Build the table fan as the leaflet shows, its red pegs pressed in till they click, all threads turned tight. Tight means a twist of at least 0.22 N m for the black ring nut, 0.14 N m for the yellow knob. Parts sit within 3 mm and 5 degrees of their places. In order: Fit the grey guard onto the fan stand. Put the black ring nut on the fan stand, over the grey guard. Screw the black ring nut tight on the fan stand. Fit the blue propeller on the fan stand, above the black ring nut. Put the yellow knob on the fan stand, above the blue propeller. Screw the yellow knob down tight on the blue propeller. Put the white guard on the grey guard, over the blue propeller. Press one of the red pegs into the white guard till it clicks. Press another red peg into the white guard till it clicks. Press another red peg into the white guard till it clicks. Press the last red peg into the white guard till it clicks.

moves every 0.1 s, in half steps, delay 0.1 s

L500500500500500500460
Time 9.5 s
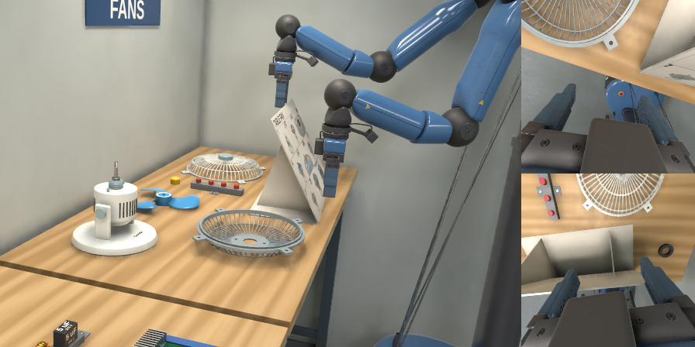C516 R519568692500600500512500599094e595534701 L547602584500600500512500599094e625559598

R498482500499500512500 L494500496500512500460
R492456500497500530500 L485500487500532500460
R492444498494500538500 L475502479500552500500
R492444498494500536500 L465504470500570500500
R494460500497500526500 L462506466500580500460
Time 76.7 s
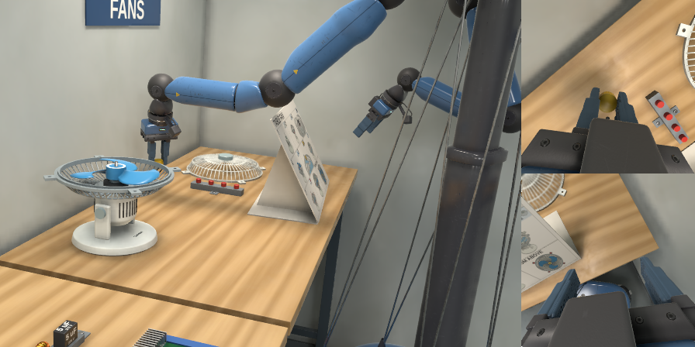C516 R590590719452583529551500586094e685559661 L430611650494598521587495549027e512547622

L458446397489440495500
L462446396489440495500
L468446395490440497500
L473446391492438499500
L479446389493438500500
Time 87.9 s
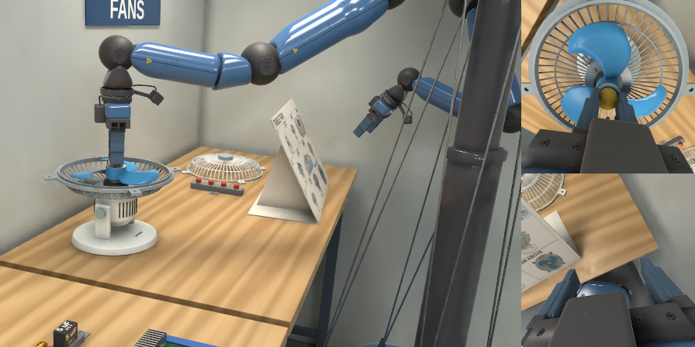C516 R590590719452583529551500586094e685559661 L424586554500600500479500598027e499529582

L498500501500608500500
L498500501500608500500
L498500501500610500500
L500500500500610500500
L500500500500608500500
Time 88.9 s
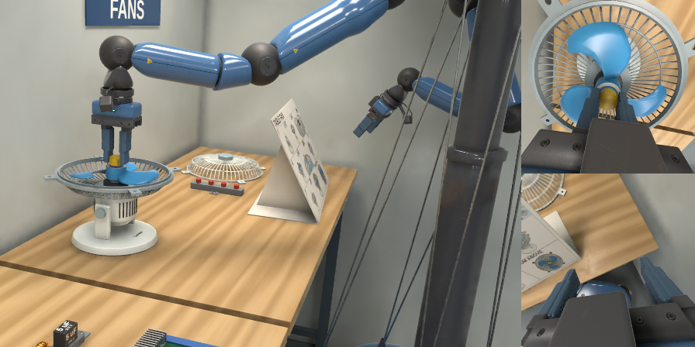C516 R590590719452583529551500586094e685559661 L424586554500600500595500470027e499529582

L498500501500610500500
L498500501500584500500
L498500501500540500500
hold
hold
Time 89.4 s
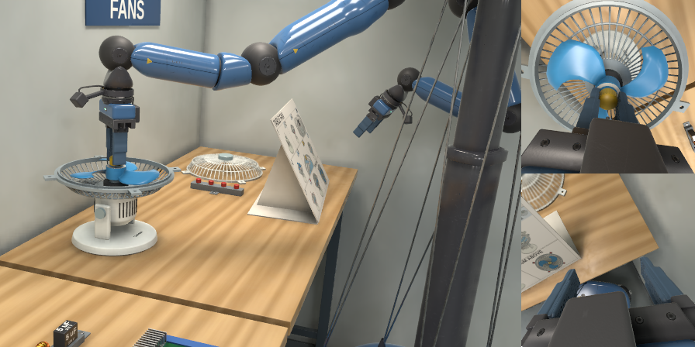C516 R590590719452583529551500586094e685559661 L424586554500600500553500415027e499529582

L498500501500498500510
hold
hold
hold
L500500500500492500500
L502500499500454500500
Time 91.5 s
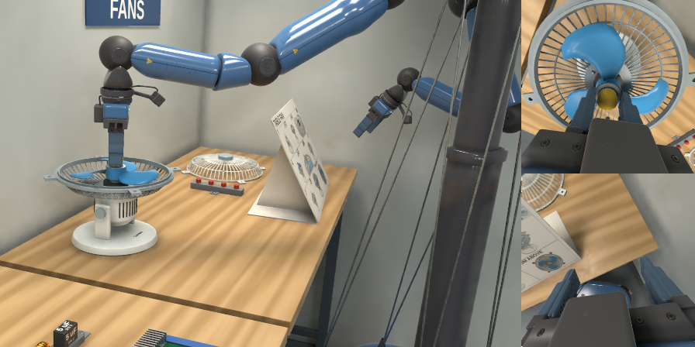C516 R590590719452583529551500586094e685559661 L424586554500600500462500593037e499528582

L500498500500392500500
L501500502500392500500
L500500500500392500500
L500500500500390500500
L500498500500392500500
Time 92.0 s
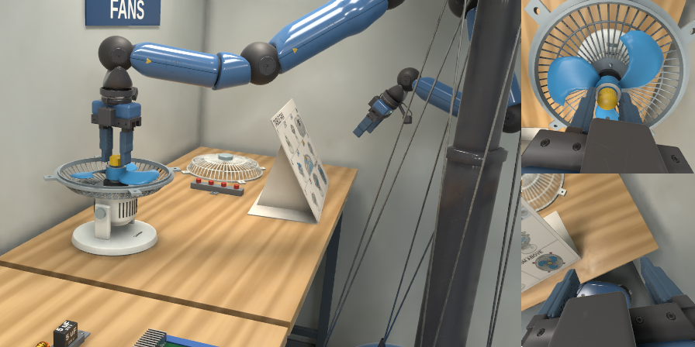C516 R590590719452583529551500586094e685559661 L424586555501600500403501524037e499528582

L500498500500392500500
L500498500498392501500
L500500500498392501500
L500500500500392500500
L500500500500390500500
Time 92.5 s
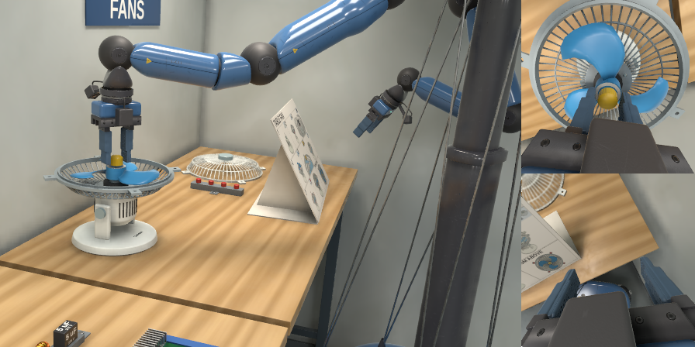C516 R590590719452583529551500586094e685559661 L424586555500600500430500428037e499529582

L500500500500392500500
L500500500500400500478
L500498500500438500500
L500498500500478500500
hold
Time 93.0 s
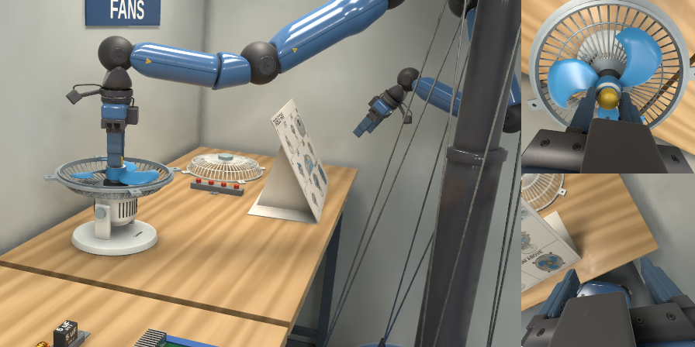C516 R590590719452583529551500586094e685559661 L424586554500600500512500401037e499528582

hold
L501500502
L501500502500508500500
L501500502500548500500
L501500502500588500500
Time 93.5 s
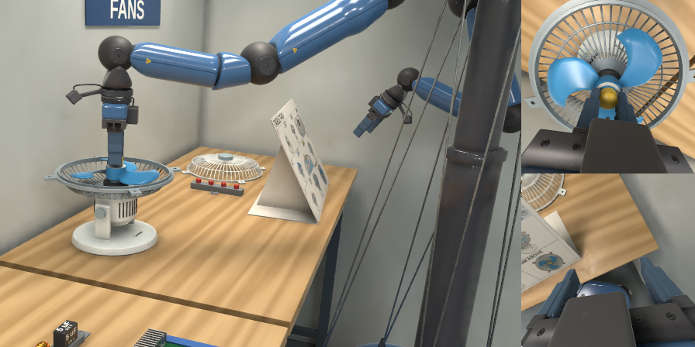C516 R590590719452583529551500586094e685559661 L424586554500600500511500401026e499528582

L501500502500604500500
L501500502500608500500
L500500500501610502500
L500500500501610502500
L500500500500608500500
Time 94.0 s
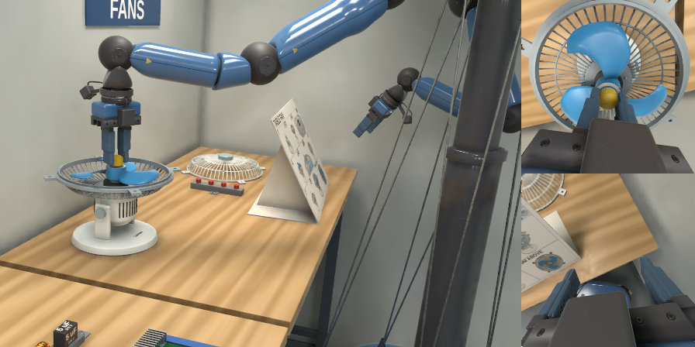C516 R590590719452583529551500586094e685559661 L424586555500600500425500433026e499529582

L500500500500608500500
L500500500500608500500
L500500500500608500500
L499500498500610500500
L499500498500610500500
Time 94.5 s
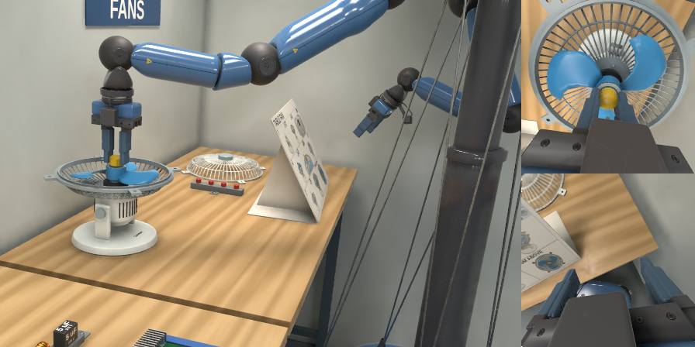C516 R590590719452583529551500586094e685559661 L424586555500600500405500531026e499529582

L499500498500608500500
L497500500500608500500
L497500500500608500500
L497500500500608500500
L497500500500610500500
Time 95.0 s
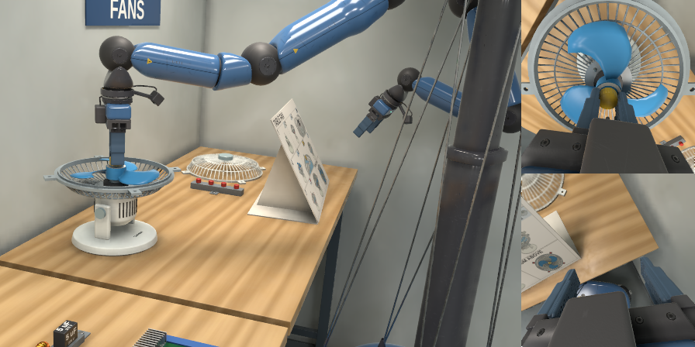C516 R590590719452583529551500586094e685559661 L425586554500600500479500598026e499529582

L498500501500610500500
L498500501500608500500
L498500501500608500500
L498500501500608500500
L498500501500610500500
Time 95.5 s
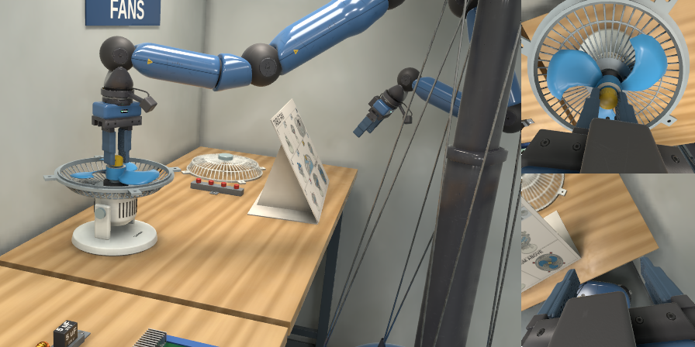C516 R590590719452583529551500586094e685559661 L425586554500600499574501568026e500529582

L498500501502610499500
L500500503502608499500
L500500503500608500500
L500500503500608500500
L500500503500608500500
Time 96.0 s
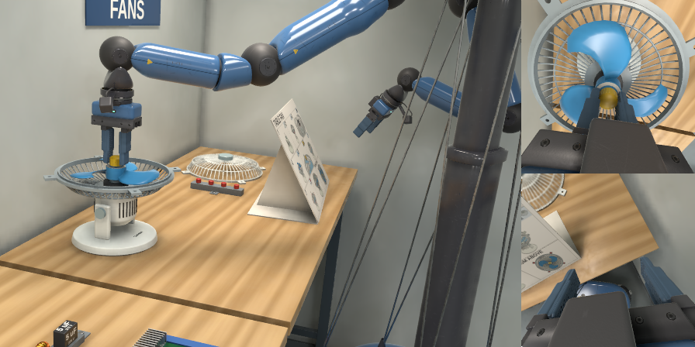C516 R590590719452583529551500586094e685559661 L424586554499600500595501470026e500529582

L500500503500602500500
L501500502499562498500
L501500502499522498500
hold
hold
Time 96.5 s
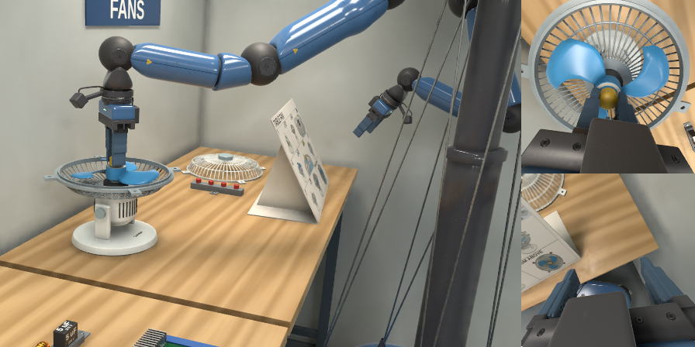C516 R590590719452583529551500586094e685559661 L424586554500600501554501416026e499529582

L501500502500498500511
hold
L501500502499500498500
hold
hold
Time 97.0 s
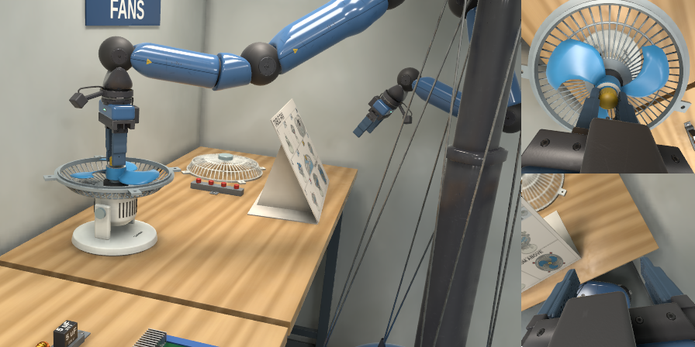C516 R590590719452583529551500586094e685559661 L424586554500600500553500415035e499529582

hold
L500500500500492500500
L500500500500454500500
L500498500500412500500
L500498500500394500500
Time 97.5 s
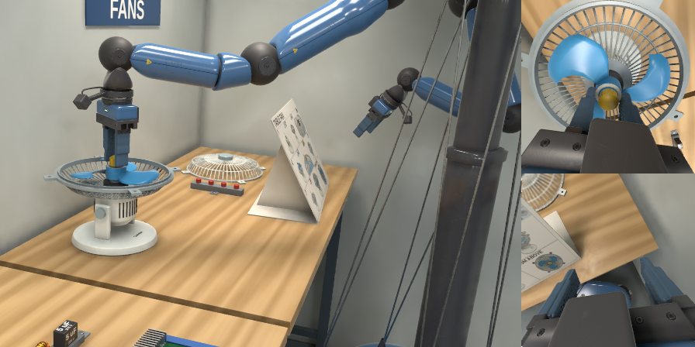C516 R590590719452583529551500586094e685559661 L424586555500600500573500431037e499529582

L500500500500392500500
L500500500500392500500
L502500499500392500500
L502500499500392500500
L500500500500392500500
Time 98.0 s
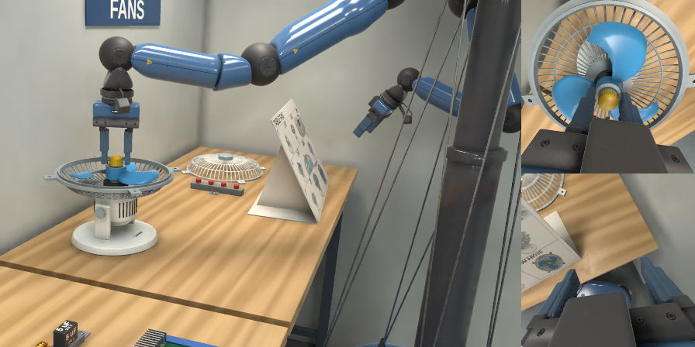C516 R590590719452583529551500586094e685559661 L424587554500600500596500528037e499529582

L500498500500390500500
L500498500500390500500
L500500500500392500500
L501500502500392500500
L500498500500392500500
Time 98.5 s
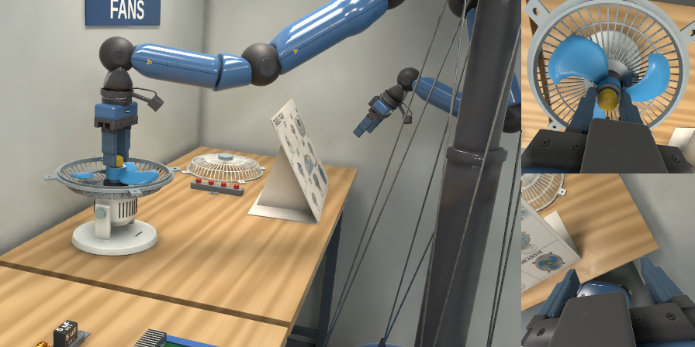C516 R590590719452583529551500586094e685559661 L424587554500600500524500597037e500529582

L500500500500392500500
L500500500500392500500
L500500500502392499500
L500498500500392500500
L500498500500390500500
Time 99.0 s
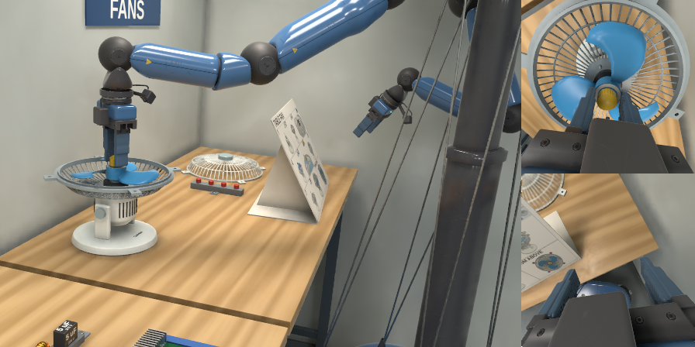C516 R590590719452583529551500586094e685559661 L424587554500600500428500570037e499528582

L501500502500390500500
L500500500500392500500
L500498500500392500500
L500498500500392500500
L500500500500392500500
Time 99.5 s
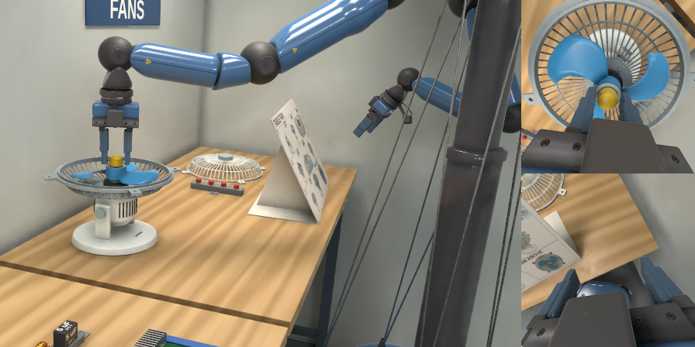C516 R590590719452583529551500586094e685559661 L424586555501600500404501473037e499528582

L500500500500392500500
L500498500498392501500
L500498500498390501500
L500500500500392500500
L502500499500400500478
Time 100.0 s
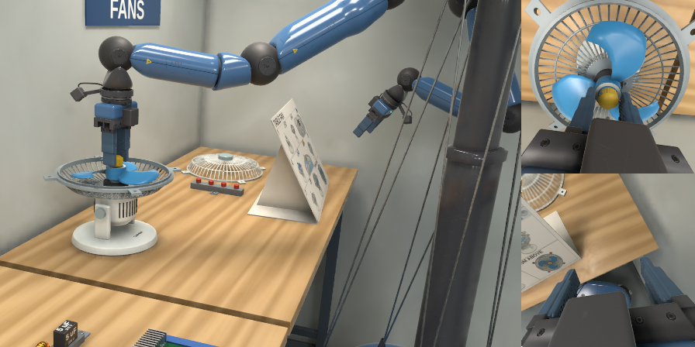C516 R590590719452583529551500586094e685559661 L424586555500600500476500403037e499529582

L502500499500438500500
L500500500500478500500
hold
hold
hold
L500498500500508500500
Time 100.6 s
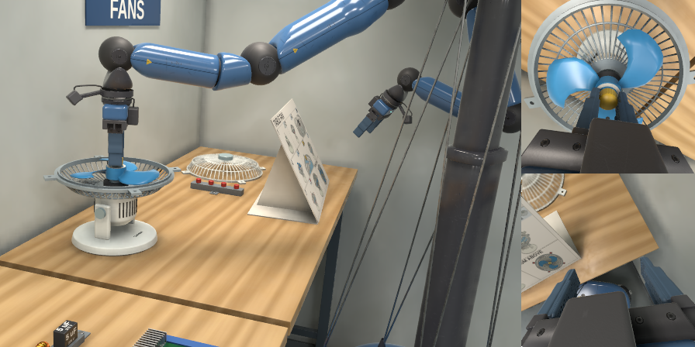C516 R590590719452583529551500586094e685559661 L424586554500600500514500401027e499529582

L500500500500548500500
L500500500500588500500
L500500500500604500500
L500500500500608500500
L500500500500610500500
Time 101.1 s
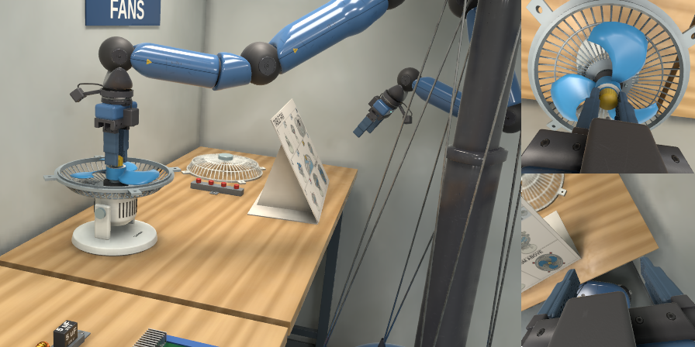C516 R590590719452583529551500586094e685559661 L424587554500600500459500409027e499529582

L500500500500608500500
L500500500500608500500
L500500500500610500500
L500500500500608500500
L500500500500608500500
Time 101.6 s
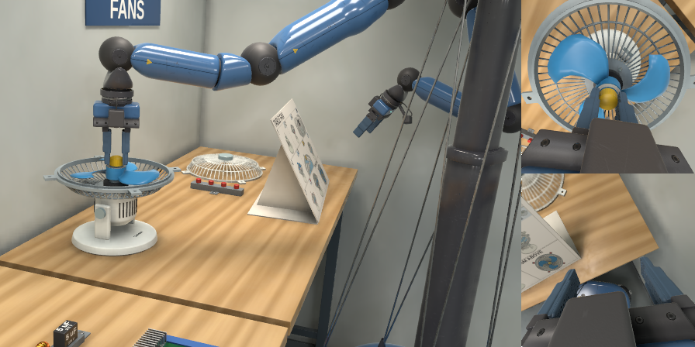C516 R590590719452583529551500586094e685559661 L424587554500600500401500490027e499529582

L500500500500608500500
L500500500500610500500
L498500501500610500500
L498500501500608500500
L498500501500608500500
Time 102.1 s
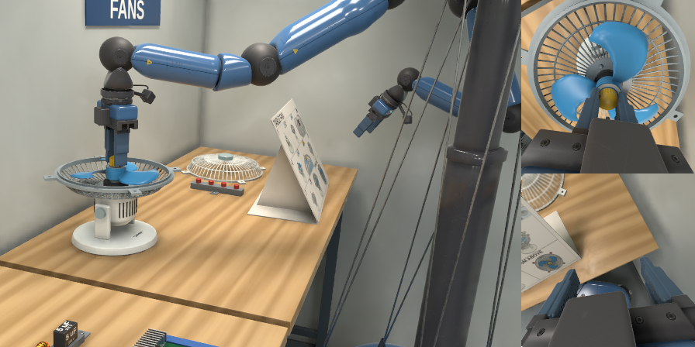C516 R590590719452583529551500586094e685559661 L424587554500600500441500581027e499529582

L498500501500610500500
L498500501500608500500
L498500501500608500500
L498500501500610500500
L498500501500610500500
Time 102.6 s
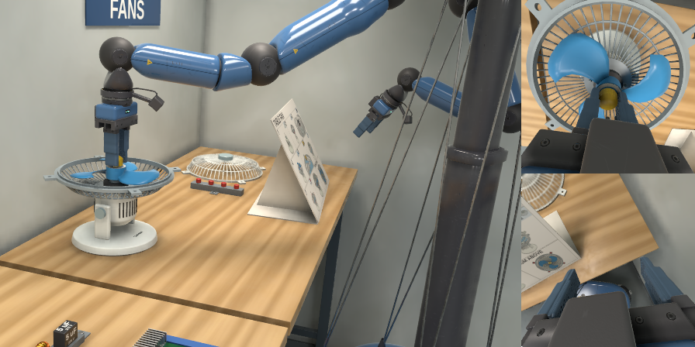C516 R590590719452583529551500586094e685559661 L424587554500600500540500592027e499529582

L498500501500608500500
L498500501500608500500
L498500501500608500500
L498500501500608500500
L498500501500608500500
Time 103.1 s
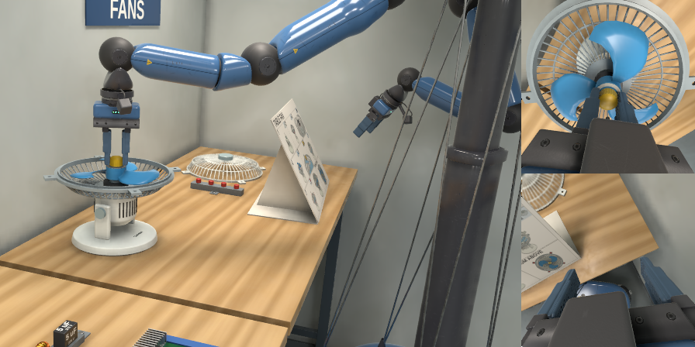C516 R590590719452583529551500586094e685559661 L424587554500600500599500511027e499529582

L500500503500610500500
L500500503500610500500
L500500503500600500500
L500500503500562500500
L498500501500522500500
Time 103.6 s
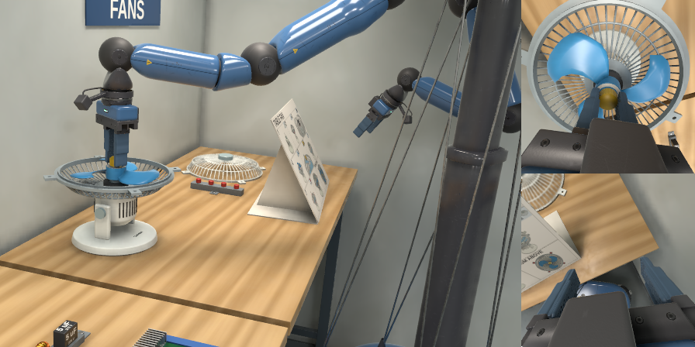C516 R590590719452583529551500586094e685559661 L424587554500600500562500421027e499529582

hold
hold
L501500502500498500510
hold
L500500503500500500500
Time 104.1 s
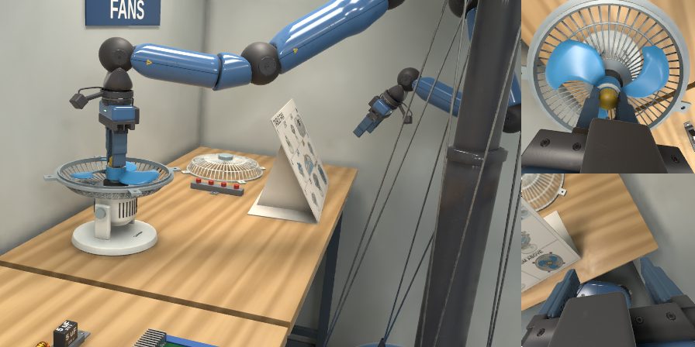C516 R590590719452583529551500586094e685559661 L424587554500600500554500416027e499529582

hold
hold
hold
L500500497500492500500
L500500497500454500500
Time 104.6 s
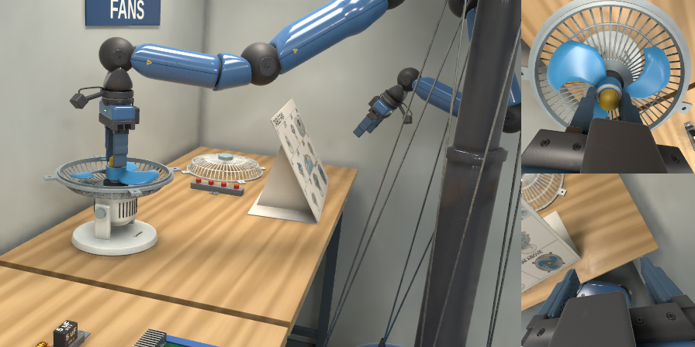C516 R590590719452583529551500586094e685559661 L424587555500600500553500415037e499529582

L502498499500412500500
L500498500500394500500
L500500500500392500500
L500500500500392500500
L500500500500392500500
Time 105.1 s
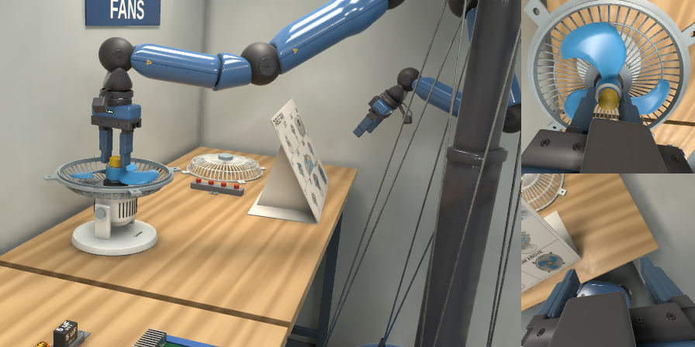C516 R590590719452583529551500586094e685559661 L424587554500600500597500477037e499529582

L500498500500392500500
L501498502500392500500
L501500502500390500500
L500500500500390500500
L500500500500392500500
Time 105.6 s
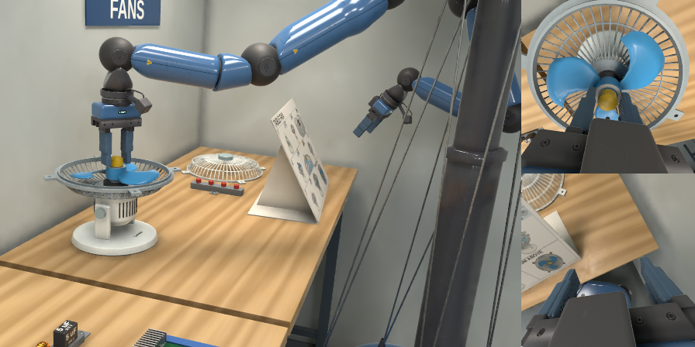C516 R590590719452583529551500586094e685559661 L424587555500600500569500572037e499529582

L502500499500392500500
L502500499500392500500
L500498500500392500500
L500498500500392500500
L500500500500392500500
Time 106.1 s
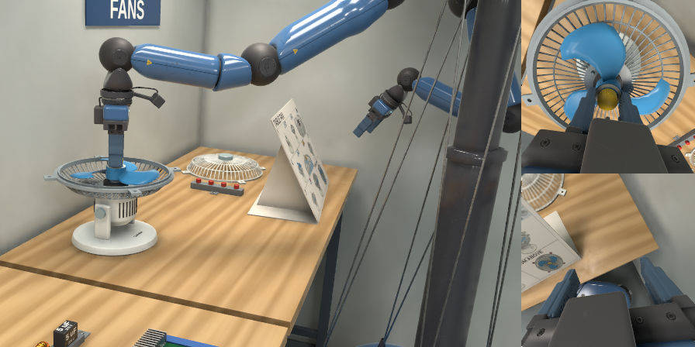C516 R590590719452583529551500586094e685559661 L424587554500600500472500596037e499529582

L500500500500390500500
L500498500500390500500
L500498500500392500500
L500500500501392502500
L500500500501392502500
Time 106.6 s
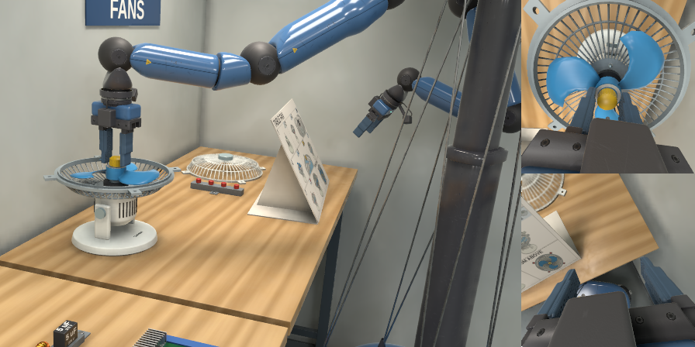C516 R590590719452583529551500586094e685559661 L424587555501600500401501514037e499529582

L500500500500392500500
L500498500500392500500
L501498502500392500500
L501500502500392500500
L500500500500390500500
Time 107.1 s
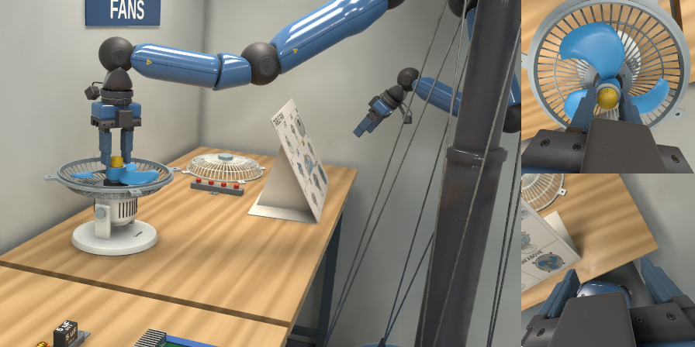C516 R590590719452583529551500586094e685559661 L424587555500600500430500429037e499529582

L500500500500390500500
L500500500500400500478
L500500500500438500500
hold
hold
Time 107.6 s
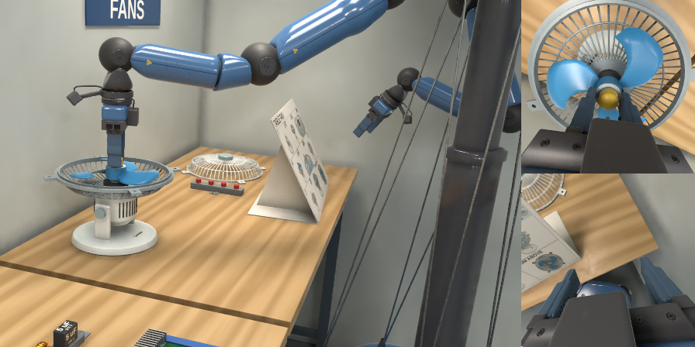C516 R590590719452583529551500586094e685559661 L424587555500600500512500401037e499529582

L501498502500500500500
hold
L501498502500508500500
L501498502500546500500
L501498502500588500500
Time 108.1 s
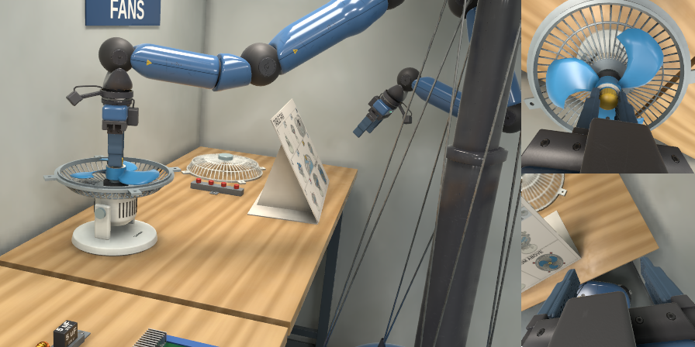C516 R590590719452583529551500586094e685559661 L424587554500600500506500400026e499529582

L501498502500606500500
L500498500500608500500
L500498500500608500500
L500500500500608500500
L500500500500608500500
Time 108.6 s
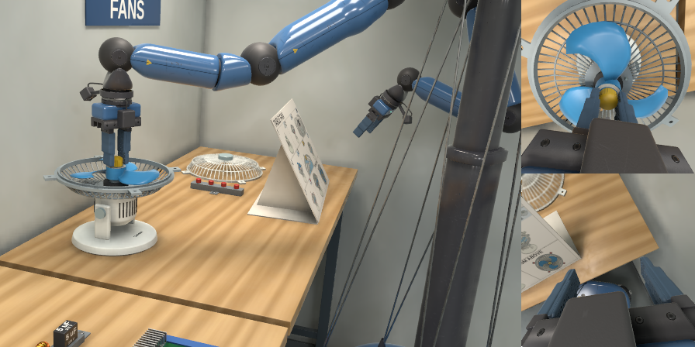C516 R590590719452583529551500586094e685559661 L424587555500600500419500441026e499529582

L500500500500610500500
L500500500500610500500
L500500500500608500500
L500500500500608500500
L500500500500610500500
